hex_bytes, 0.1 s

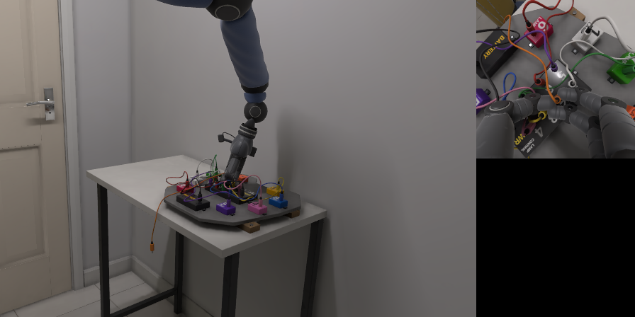R -9 462 1330, -30 95 -8, 11 11 99, 0, tips 0 -11 156, 15 12 159, -15 -2 155. Base. Camera 1335, 2 27 96, 100 -6 0

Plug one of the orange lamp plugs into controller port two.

8017FB807800800800FFF800800800800800800800800800800800800
